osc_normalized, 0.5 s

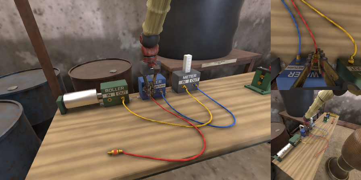R 727 40 899, 0 1 -100, -8 100 1, 11. Base. Camera 133 233 1260, 87 -17 -47, -22 -97 -7

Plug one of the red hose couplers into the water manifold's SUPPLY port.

[0.097, -0.004, 0.027, -0.004, -0.057, 0.003, 1.00, -0.002, 0.000, 0.001]
